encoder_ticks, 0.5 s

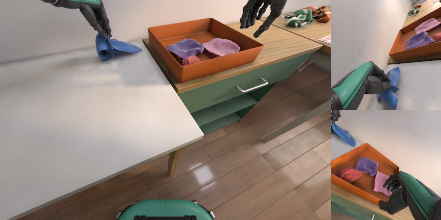R joints 98 54 -43 97 72 -85 16, 641 -251 951, 9 3 -100, 94 32 10, 37, tips 15 21 125, 21 73 125, 4 73 125, -12 74 122, -28 76 109. L joints -36 129 62 86 108 -41 3, 710 210 908, 19 -11 -98, -86 46 -21, 0, tips 16 -40 126, 21 -55 127, 1 -52 127, -13 -47 122, -28 -49 109. Torso joints 80. Base. Head 0 32. Camera 246 0 1084, 59 0 -81, 0 -100 0
3160,2665,1557,3154,2870,1079,2225,37,15,21,125,21,73,125,4,73,125,-12,74,122,-28,76,109,1643,3512,2754,3032,3274,1587,2082,0,16,-40,126,21,-55,127,1,-52,127,-13,-47,122,-28,-49,109,80,0,0,2048,2047,2412

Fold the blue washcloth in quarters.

3160,2665,1557,3154,2870,1079,2225,38,15,20,125,21,73,125,4,73,125,-12,74,122,-28,76,109,1672,3504,2794,3006,3327,1545,2025,0,19,-80,105,19,-32,116,5,-39,119,-13,-47,122,-28,-50,109,80,0,0,2048,2048,2412
